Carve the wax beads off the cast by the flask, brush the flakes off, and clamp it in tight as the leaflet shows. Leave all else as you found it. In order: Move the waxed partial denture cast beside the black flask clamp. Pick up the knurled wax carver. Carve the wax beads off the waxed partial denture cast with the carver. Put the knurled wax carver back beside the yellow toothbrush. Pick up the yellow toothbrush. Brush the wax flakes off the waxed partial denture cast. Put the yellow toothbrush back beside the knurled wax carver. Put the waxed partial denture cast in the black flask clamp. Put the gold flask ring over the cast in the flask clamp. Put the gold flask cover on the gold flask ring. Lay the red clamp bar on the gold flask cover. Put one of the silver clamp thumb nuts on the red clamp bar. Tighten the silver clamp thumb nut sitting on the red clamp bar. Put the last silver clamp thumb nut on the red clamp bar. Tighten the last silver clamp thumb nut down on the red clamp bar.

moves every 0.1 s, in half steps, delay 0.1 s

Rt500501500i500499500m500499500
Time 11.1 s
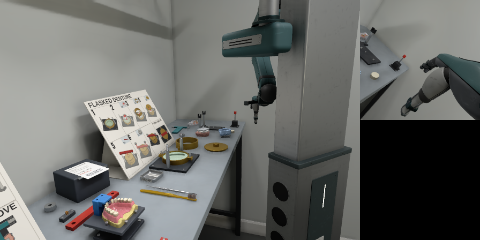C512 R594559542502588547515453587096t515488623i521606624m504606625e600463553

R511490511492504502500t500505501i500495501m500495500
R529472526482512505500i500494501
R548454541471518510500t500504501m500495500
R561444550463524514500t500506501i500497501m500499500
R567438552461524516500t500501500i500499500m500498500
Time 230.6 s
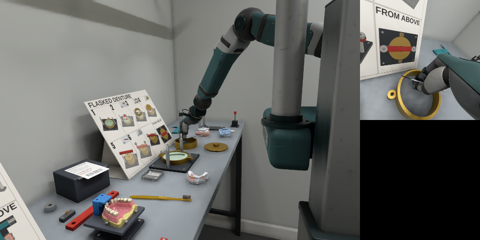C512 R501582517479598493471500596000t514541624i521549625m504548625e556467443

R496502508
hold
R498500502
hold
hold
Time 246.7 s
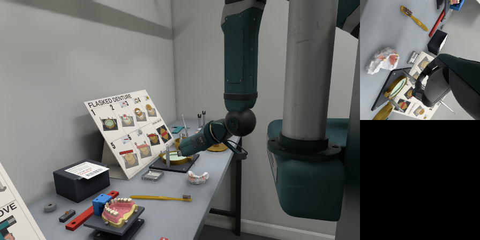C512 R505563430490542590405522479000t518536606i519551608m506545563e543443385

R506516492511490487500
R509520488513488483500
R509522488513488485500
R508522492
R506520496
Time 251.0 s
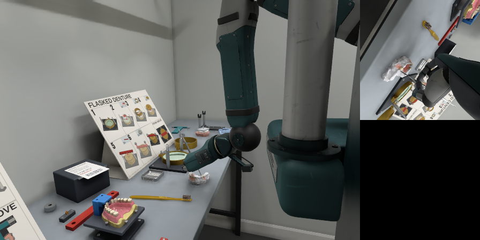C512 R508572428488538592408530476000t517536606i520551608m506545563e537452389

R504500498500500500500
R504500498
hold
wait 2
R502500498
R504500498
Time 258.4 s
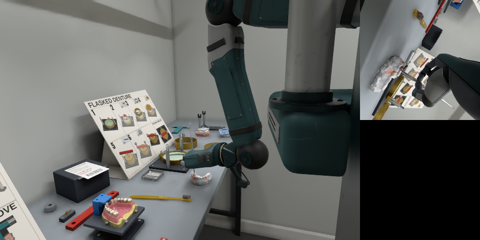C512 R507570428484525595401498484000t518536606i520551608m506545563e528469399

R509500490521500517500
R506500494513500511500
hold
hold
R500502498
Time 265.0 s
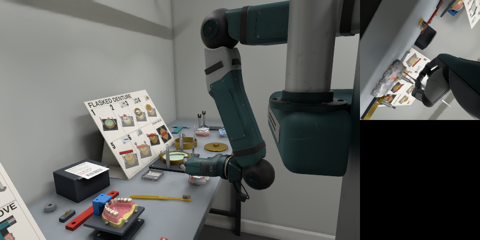C512 R506570425479513597402491480000t518536606i520551608m506545563e525477398

hold
hold
hold
R508502502496502498500
R514500505492504494500
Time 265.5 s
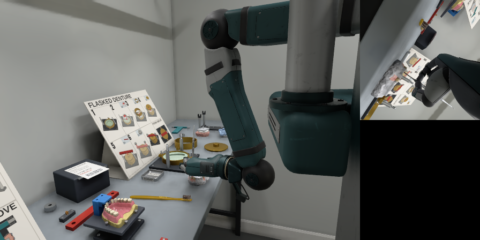C512 R506570425480514597402491481000t518536606i520551608m506545563e525477398

R512496505489504489500
R504492504487502487500
R502492502485502487500
R500494504483502485500
R496496506479502483500
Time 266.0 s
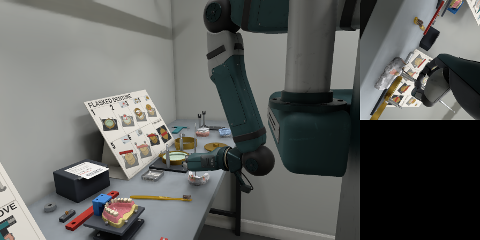C512 R508570426484528595401500483000t519536606i520551608m506545563e528465398

R494496508477502483500
R496496504485502487500
hold
R500500500
R500500500500500500500
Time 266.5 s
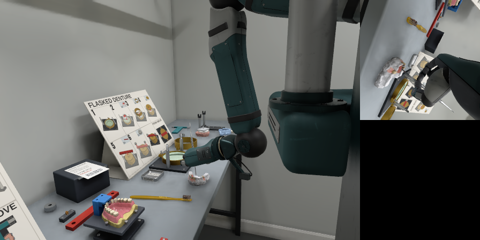C512 R507570427488540591402508483000t519536606i520551608m506545563e530456396

R500500500502500502500
R500500500512500509500
R500500502521498517500
R498500496525498519500
R499502490525496519500
R499502488523496517500t500510495
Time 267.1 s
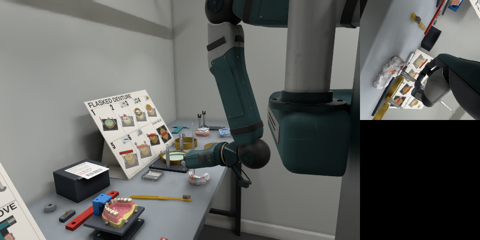C512 R507569426483524595402498482000t519536606i520551608m506545563e527469398

R499502490517498513500
R500504494
R500504498502500502500
R500502500
hold
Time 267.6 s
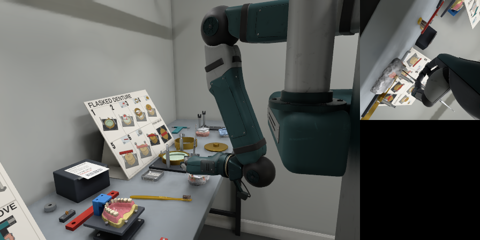C512 R506570425480514597402493480000t519536606i520551608m506545563e526476398

hold
R500502500
R498502500
R498502500
R500502500
hold
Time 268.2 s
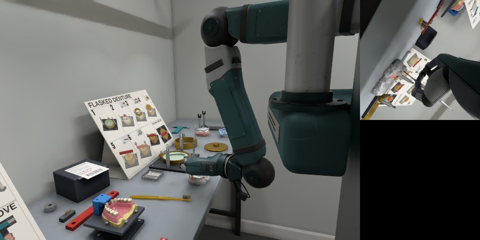C512 R506570425480513597402493480000t519536606i520551608m506545563e525476398

hold
R500502498
R500504498
hold
R500504500
hold
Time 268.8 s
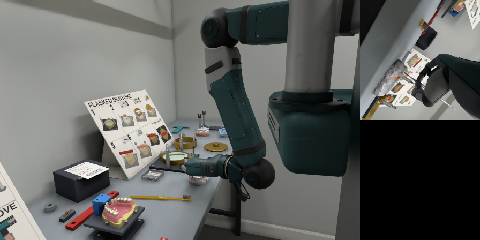C512 R506571425479514597402493480000t518536606i520551608m506545563e525477398

hold
hold
R504496500498500500500
R506492502492502498500
R504488504485502489500
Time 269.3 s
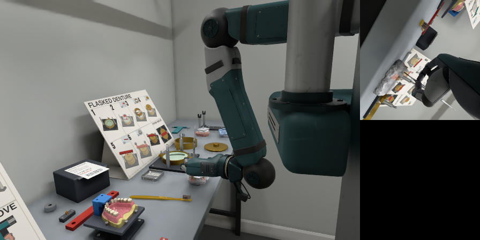C512 R507570425480516597402493481000t518536606i520551608m506545563e526475398

R500488504479502483500
R496490502477502481500
R496494502479502483500
R498496502487500489500
hold
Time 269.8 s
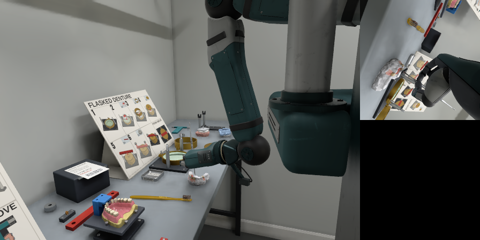C512 R506569426485535592402504482000t518536606i520551608m506545563e529459396

R500500500498500500500
hold
R500500498502500502500
R502500494510498507500
R503502488517496513500
R505504486517498517500
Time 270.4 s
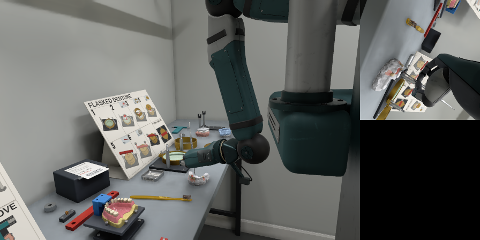C512 R507569425483531594402502482000t518536606i520551608m506545563e527464396

R505504488513498517500
R504504494507500510500
R502504498
R500504500
hold
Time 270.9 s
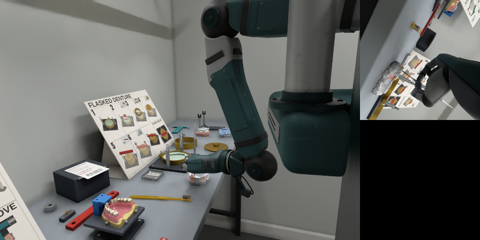C512 R507570423480522596402494481000t518536606i520551608m506545563e526471397

R500502500
hold
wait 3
R500502498
hold
R500502500
